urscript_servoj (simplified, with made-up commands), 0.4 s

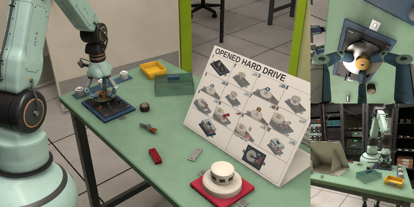R joints -9 14 121 -3 35 41, 376 60 43, 0 0 -100, 87 -50 0, 40, tips 0 -28 133, 24 14 133, -24 14 133. Torso joints 227. Base. Camera -558 -813 748, 71 48 -51, 53 -85 -6
servoj([-0.1528, 0.2516, 2.1112, -0.0470, 0.6139, 0.7116])
rq_move(184)
set_thumb([0.000, -0.028, 0.133])
set_index([0.024, 0.014, 0.133])
set_middle([-0.024, 0.014, 0.133])
set_torso([0.227])
set_base([0.000, 0.000, 0.0000])

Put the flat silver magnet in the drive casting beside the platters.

servoj([-0.1200, 0.2007, 2.1184, -0.0355, 0.6551, 0.5747])
rq_move(183)
set_index([0.025, 0.015, 0.133])
set_middle([-0.024, 0.014, 0.132])
